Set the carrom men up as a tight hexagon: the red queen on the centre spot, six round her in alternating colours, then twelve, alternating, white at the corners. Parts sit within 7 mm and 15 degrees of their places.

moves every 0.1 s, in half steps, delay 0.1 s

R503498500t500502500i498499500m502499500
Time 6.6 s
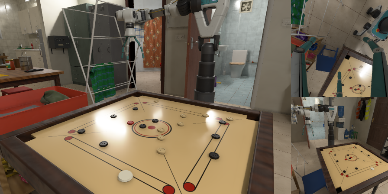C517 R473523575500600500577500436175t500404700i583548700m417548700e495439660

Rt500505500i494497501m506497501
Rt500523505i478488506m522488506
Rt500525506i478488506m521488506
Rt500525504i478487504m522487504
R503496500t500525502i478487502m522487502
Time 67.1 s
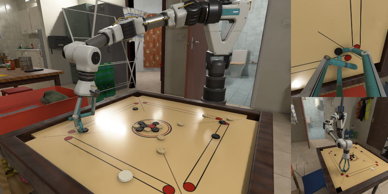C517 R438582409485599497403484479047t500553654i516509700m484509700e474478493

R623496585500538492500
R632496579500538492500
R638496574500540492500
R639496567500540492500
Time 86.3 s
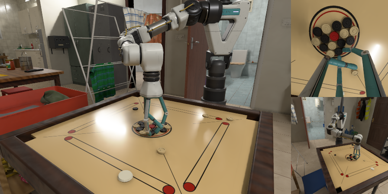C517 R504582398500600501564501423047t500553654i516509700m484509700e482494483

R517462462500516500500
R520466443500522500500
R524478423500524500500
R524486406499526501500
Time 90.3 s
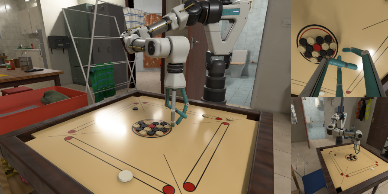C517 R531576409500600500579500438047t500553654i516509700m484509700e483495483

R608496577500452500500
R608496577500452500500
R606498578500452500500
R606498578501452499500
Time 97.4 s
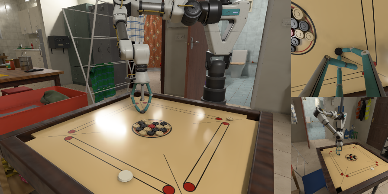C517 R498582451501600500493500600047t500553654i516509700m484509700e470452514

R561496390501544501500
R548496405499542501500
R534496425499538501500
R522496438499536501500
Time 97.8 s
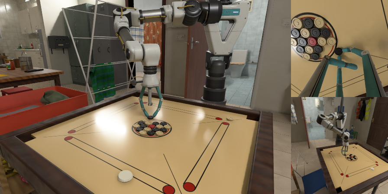C517 R506582435500600500516499599047t500553654i516509700m484509700e470467505

R513496452500528500500
R503498465500520500500
R499498479500512500500
hold
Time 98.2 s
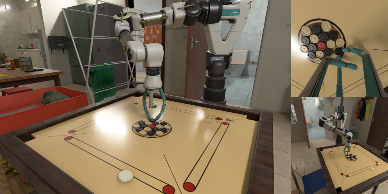C517 R507582428500600501528499596047t500553654i516509700m484509700e471473501

hold
R503496500
hold
hold
R508482509500504500500
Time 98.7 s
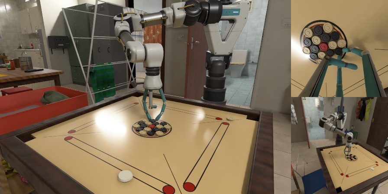C517 R507582427500600501529499596047t500553654i516509700m484509700e472473501

R519470515500510500500
R543462514500522500500
R570468511500534500500
R600478505500542500500
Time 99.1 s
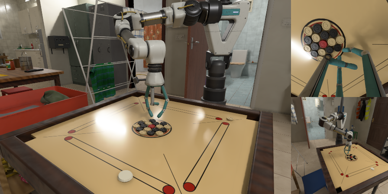C517 R512578429500600500538500592047t500553654i516509700m484509700e471472501

R622488504500546500500
R634492503500548500500e523560446
R640496503500548500500e530570439
R641496502500550500500
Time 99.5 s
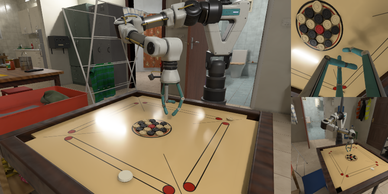C517 R531576429501600500560499580047t500553654i516509700m484509700e474481494

R641498502500550500500
R641496502500550500500
R641498502500548500500
R641498502500548500500
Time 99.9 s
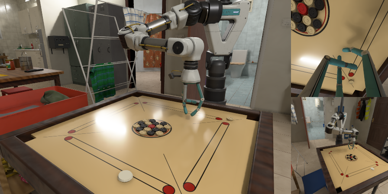C517 R553576430501600500579499562047t500553654i516509700m484509700e482494483

R640498503500548500500
R640496503499548501500
R640496503499548501500
R641500502500548500500e603574428
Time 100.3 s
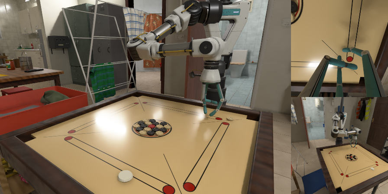C517 R574576430500600500592500540047t500553654i516509700m484509700e496508471

R639504502500550500500e608568434
R627508501500550500500
R612510502500546500500
R576508502500534500500
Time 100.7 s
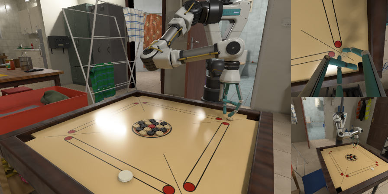C517 R595578430500600500599500514047t500553654i516509700m484509700e513518461

hold
hold
R506500503
hold
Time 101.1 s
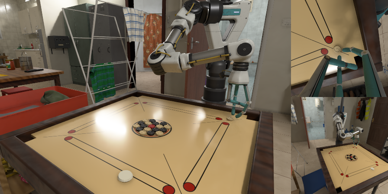C517 R600579430500600500600500506047t500553654i516509700m484509700e517521460

hold
R501498501
hold
R501504501
R500516503
R493522504
R483518505499502501500
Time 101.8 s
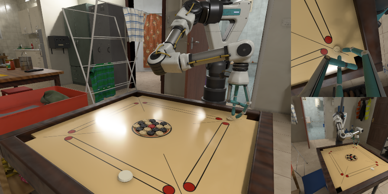C517 R600581430500600500600500506047t500553654i516509700m484509700e517522461

R462508506499504501500
R433502508500508500500
R403498511500502500500
R381498516500486500500
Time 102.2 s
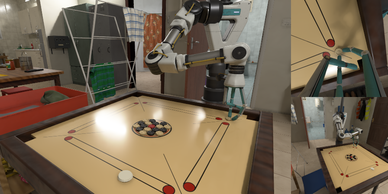C517 R593582431500600500600500503047t500553654i516509700m484509700e510519466

R365498520500470500500
R358498521500460500500
R356498519500456500500
R355496518500454500500
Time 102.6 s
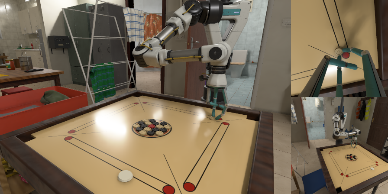C517 R572582433500600500598500518047t500553654i516509700m484509700e492508477

R355496515500452500500
R355498512500452500500
R354498505499452501500
R356496498499452501500
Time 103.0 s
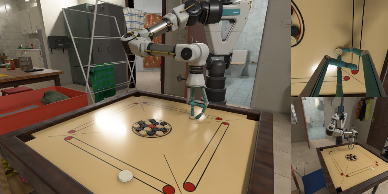C517 R550582435501600500591499542047t500553654i516509700m484509700e479492490

R362496487499454501500
R371496476500456503500
R386498467500460500500
R406496462500466500500
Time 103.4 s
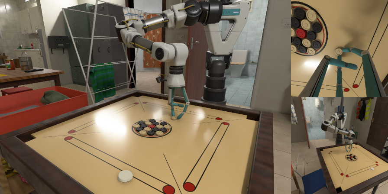C517 R526582432500600500576500565047t500553654i516509700m484509700e473480498

R428496464500472500500
R451496472499480501500
R471496481
R486498491499494501500
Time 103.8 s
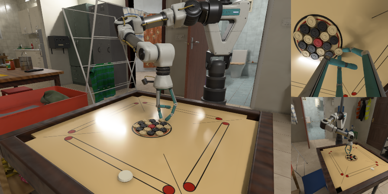C517 R517582428500600500568500574047t500553654i516509700m484509700e473478499

hold
hold
hold
hold
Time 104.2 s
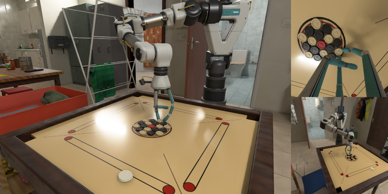C517 R515582427500600500567500575047t500553654i516509700m484509700e473478499

R504482504t500438544i498499500m502499500
R508462509t500430544i503502500m497502500
R512434510t500445526i508505500m492505500
R518412510t500467505i513507500m487508500
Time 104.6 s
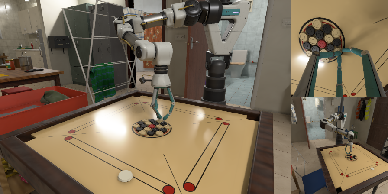C517 R516576428500600500567500575030t500484697i521512700m479512700e472475500

R529390508t500475502i514508500m486508500
R545376507t500477502i515508500m485509500
R568372508t500482501i515509500m485509500
R587378508t500483500i515509500m485509500
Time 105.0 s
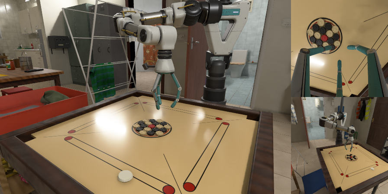C517 R522560428500600499567501575074t500456700i538522700m462522700e471471500

R609392511t500483500i515509500m485508500e514526448
R623404511t500484500i515508500m485508500e524540426
R633424513t500484500i515508500m485508500e534558411
R634440511t500484500i514508500m485509500e544564398
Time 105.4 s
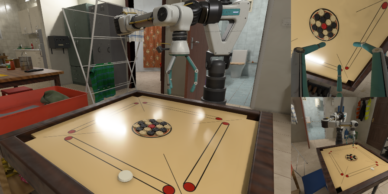C517 R542544430500600499567500575125t500431700i560534700m440534700e474476490

R620458511t500483499i514509499m485509499
R600470510t500484499i514509499m486509499
R566482506t500484500i515509500m486508500
Rt500487500i512507500m489507500
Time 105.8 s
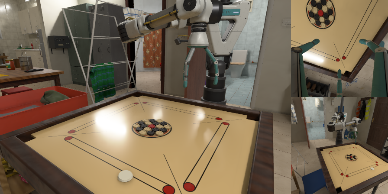C517 R556540431500600500567500575166t500411699i577545700m423545699e482485476

R514496503
R506498503m498501500
hold
hold
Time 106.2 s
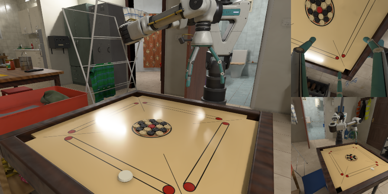C517 R557539431500600500567500575175t500403699i584549700m417548699e483486474

hold
hold
hold
hold
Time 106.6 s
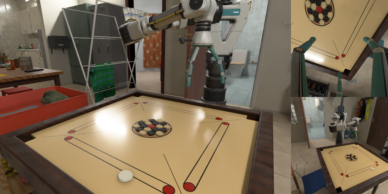C517 R557539431500600500566500575175t500403699i584549700m417548699e483486474

hold
hold
hold
hold
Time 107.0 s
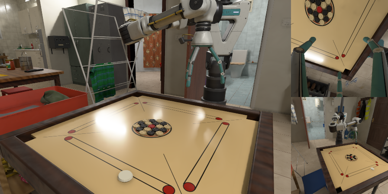C517 R557539431500600500566500575175t500403699i584549700m417548699e483486474

done
